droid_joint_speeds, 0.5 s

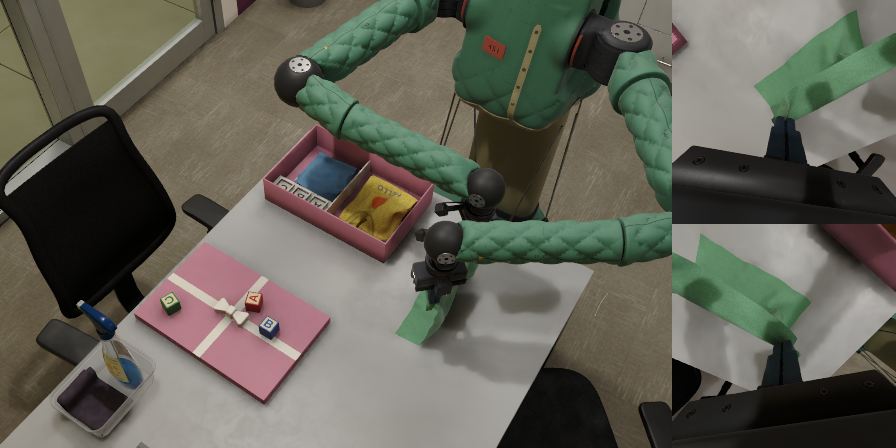R joints 92 14 -95 107 -91 85 138, 629 166 912, 0 0 -100, -70 -71 0, 2. L joints 92 41 -96 100 90 -85 -76, 803 167 913, 0 0 -100, -71 71 0, 2. Torso joints 606. Base. Camera 1670 474 2324, -51 -34 -79, -56 83 1

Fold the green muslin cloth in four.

[-0.06, -0.13, -0.04, -0.12, -0.07, -0.04, 0.02, 1.00, -0.07, 0.09, -0.02, 0.00, -0.06, 0.05, -0.08, 1.00, 0.000, 0.000, 0.000, 0.000]
